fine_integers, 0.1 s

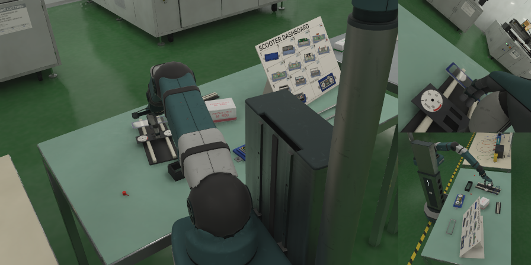R 7 -748 42, -1 -1 -100, -8 -100 2, 56, tips 15 11 125, 24 82 125, 7 82 125. Base. Camera 259 515 871, -26 -79 -56, -93 36 -7
688,-74795,4240,31239,-1239,-144,5560,1515,1140,12450,2372,8209,12520,686,8191,12524,0,0,0

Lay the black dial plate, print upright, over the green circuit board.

740,-74726,2922,31228,-1248,-155,5599,1528,1164,12450,2370,8228,12521,683,8204,12523,2,0,-1
